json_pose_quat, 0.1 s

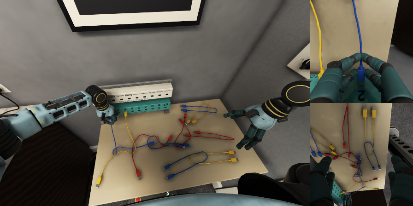R 282 -372 1021, 5 26 -97, -98 19 0, 112, tips 18 -66 131, 19 66 131, -19 66 131, -19 -66 131. L 520 179 859, 1 -1 -100, 1 100 -1, 0, tips 19 4 132, 19 -6 132, -19 -13 131, -19 12 131. Base. Camera 128 -14 1449, 62 -11 -77, -17 -99 0
{"right": {"position": [0.282, -0.372, 1.021], "rotation": [0.101, -0.633, 0.763, 0.085], "gripper": 0.112, "thumb": [0.018, -0.066, 0.131], "index": [0.019, 0.066, 0.131], "middle": [-0.019, 0.066, 0.131], "ring": [-0.019, -0.066, 0.131]}, "left": {"position": [0.520, 0.179, 0.859], "rotation": [0.005, 0.006, 1.000, -0.003], "gripper": 0.000, "thumb": [0.019, 0.004, 0.132], "index": [0.019, -0.006, 0.132], "middle": [-0.019, -0.013, 0.131], "ring": [-0.019, 0.012, 0.131]}, "base": [0.000, 0.000, 0.000]}

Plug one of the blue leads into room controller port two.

{"right": {"middle": [-0.019, 0.066, 0.132]}, "left": {"position": [0.524, 0.179, 0.858], "rotation": [0.006, 0.006, 1.000, -0.003], "thumb": [0.019, -0.025, 0.112], "index": [0.019, 0.034, 0.099], "middle": [-0.019, 0.025, 0.104], "ring": [-0.019, -0.026, 0.104]}}
